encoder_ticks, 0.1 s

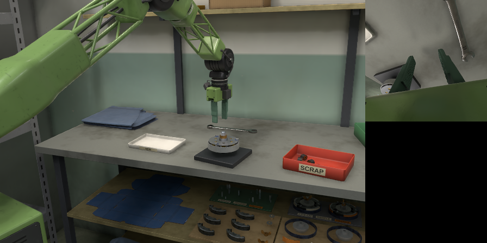R joints -1 59 69 0 52 96, 1066 13 75, -1 0 -100, 100 -8 -1, 55. Torso joints 725. Base. Camera -145 -722 511, 76 58 -30, 60 -80 -4
2039,2725,2832,2048,2638,3135,55,725,0,0,2048

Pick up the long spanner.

2022,2775,2723,2048,2697,3062,55,725,0,0,2048
